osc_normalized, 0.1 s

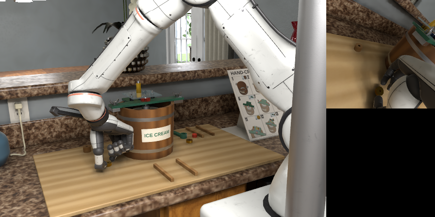R 594 264 16, 0 0 -100, 71 -71 0, 19, tips 24 38 155, 24 95 157, 9 62 106, -14 58 94, -30 56 85. Base. Camera -346 516 430, 88 -42 -24, -44 -90 -3

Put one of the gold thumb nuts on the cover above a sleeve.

[0.001, 0.001, -0.016, 0.000, 0.000, 0.000, 0.72, 0.000, 0.000, 0.000, 0.000, 0.000, 0.000, 0.000, 0.000, 0.000, 0.000, 0.000, 0.000, 0.000, 0.000, 0.000, 0.000, 0.000, 0.000]
